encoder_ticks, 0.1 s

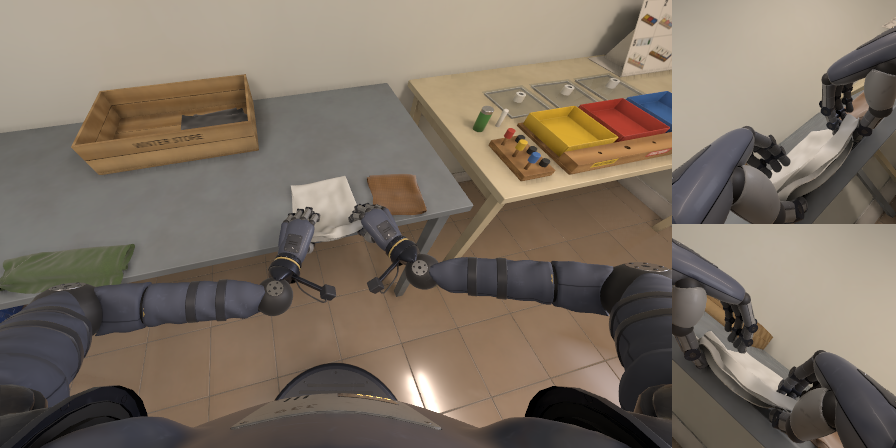R joints 48 44 -97 105 -58 -40 118, 522 -52 23, 59 39 -71, 59 39 71, 10, tips 15 33 125, 21 58 126, 4 59 125, -13 58 122, -28 59 110. L joints 39 38 -92 112 -47 -67 101, 500 59 26, 68 -16 -72, -70 15 -70, 41, tips 20 -17 124, 21 -73 125, 4 -73 125, -12 -71 122, -27 -73 109. Torso joints 691. Base. Head 0 55. Camera 119 0 592, 58 0 -82, 0 -100 0
2596,2552,949,3246,1385,1594,3388,10,15,33,125,21,58,126,4,59,125,-13,58,122,-28,59,110,2490,2481,1006,3322,1516,1287,3201,41,20,-17,124,21,-73,125,4,-73,125,-12,-71,122,-27,-73,109,691,0,0,2048,2049,2674

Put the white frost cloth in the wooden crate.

2593,2552,950,3243,1380,1596,3392,0,15,39,125,21,52,126,4,54,125,-13,52,122,-28,54,110,2487,2480,1005,3305,1498,1291,3213,24,16,-25,123,21,-72,125,4,-72,125,-12,-70,122,-27,-73,109,691,0,0,2048,2049,2675
